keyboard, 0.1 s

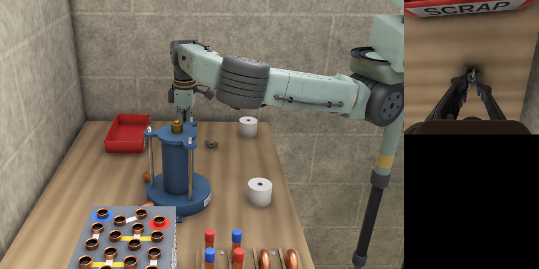R -47 551 1105, 0 100 0, 9 0 100, 15. Base. Camera 568, 0 45 89, 100 0 0

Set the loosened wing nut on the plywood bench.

> f1 z19
